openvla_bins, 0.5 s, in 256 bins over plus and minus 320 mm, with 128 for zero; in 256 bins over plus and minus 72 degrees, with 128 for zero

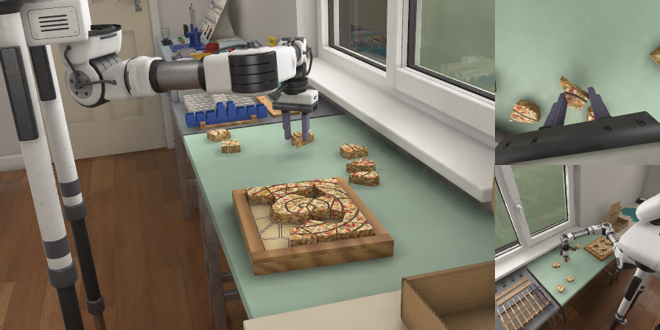R 130 -78 1511, 7 93 37, -88 -12 46, 39. Base. Camera 542, -7 -93 -37

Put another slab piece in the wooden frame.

118 132 87 128 130 128 87 128 128 128
